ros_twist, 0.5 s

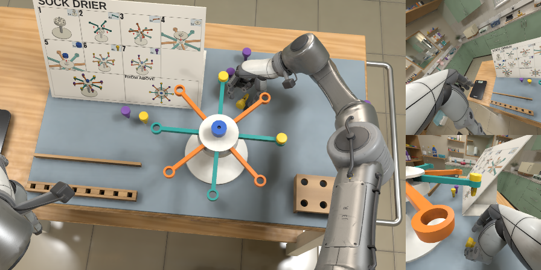R 587 -586 47, -16 41 -90, 93 37 0, 25, tips 14 22 134, 16 79 135, 7 47 80, -11 43 71. L 559 -49 483, 0 0 -100, -100 0 0, 104, tips 9 10 133, 25 -112 135, 6 -113 135, -11 -113 131. Base. Camera 258 -165 1165, 27 -23 -94, -64 -77 1

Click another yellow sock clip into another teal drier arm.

right_twist: {linear: {x: -0.002, y: 0.006, z: -0.036}, angular: {x: 0.00, y: 0.00, z: 0.00}}
right_gripper: {position: 0.025}
right_thumb: {thumb_x: 0.000, thumb_y: 0.000, thumb_z: 0.000}
right_index: {index_x: 0.000, index_y: 0.000, index_z: 0.000}
right_middle: {middle_x: 0.000, middle_y: 0.000, middle_z: 0.000}
right_ring: {ring_x: 0.000, ring_y: 0.000, ring_z: 0.000}
left_twist: {linear: {x: 0.000, y: 0.000, z: 0.000}, angular: {x: 0.00, y: 0.00, z: 0.00}}
left_gripper: {position: 0.104}
left_thumb: {thumb_x: 0.000, thumb_y: 0.000, thumb_z: 0.000}
left_index: {index_x: 0.000, index_y: 0.000, index_z: 0.000}
left_middle: {middle_x: 0.000, middle_y: 0.000, middle_z: 0.000}
left_ring: {ring_x: 0.000, ring_y: 0.000, ring_z: 0.000}
cmd_vel: {linear: {x: 0.000, y: 0.000}, angular: {z: 0.000}}
